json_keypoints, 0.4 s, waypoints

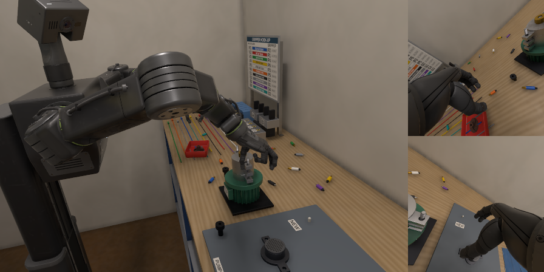R 553 -157 215, 0 0 -100, 95 -32 0, 70, tips 13 -2 104, 20 81 105, 5 80 105, -8 34 55, -18 34 49. L 452 273 240, 0 0 -100, -100 0 0, 32, tips 12 -17 104, 20 -61 105, 5 -62 105, -8 -34 56, -18 -33 50. Base. Camera 284 -818 604, 17 91 -37, 97 -22 -9
{"right": {"points": [552.8, -157.2, 335.2, 510.1, -142.8, 215.2, 595.5, -171.2, 215.2], "thumb": [12.6, -2.0, 104.3], "index": [20.0, 81.0, 105.3], "middle": [5.4, 80.3, 105.1], "ring": [-8.4, 34.2, 55.2], "little": [-18.4, 33.5, 49.2]}, "left": {"points": [451.9, 273.7, 359.8, 426.0, 273.2, 239.9, 477.7, 273.4, 239.8], "thumb": [12.4, -17.2, 104.5], "index": [20.2, -61.4, 105.0], "middle": [4.8, -61.7, 105.4], "ring": [-8.3, -33.8, 55.5], "little": [-17.6, -32.9, 49.6]}, "base": [0.0, 0.0, 0.000]}

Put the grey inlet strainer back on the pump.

{"right": {"points": [545.4, -278.6, 235.3, 500.3, -275.0, 115.3, 590.3, -281.9, 115.2], "thumb": [13.1, -2.0, 104.5], "index": [20.0, 81.2, 105.3], "middle": [5.3, 80.4, 105.1], "ring": [-8.4, 34.1, 54.6], "little": [-18.2, 33.6, 49.1]}, "left": {"points": [452.3, 271.9, 360.2, 426.3, 271.7, 240.2, 478.0, 271.9, 240.2], "thumb": [12.5, -17.1, 104.5], "index": [20.2, -60.5, 105.0], "middle": [4.8, -62.4, 105.4], "little": [-18.1, -32.9, 49.2]}, "base": [0.1, 0.2, 0.000]}
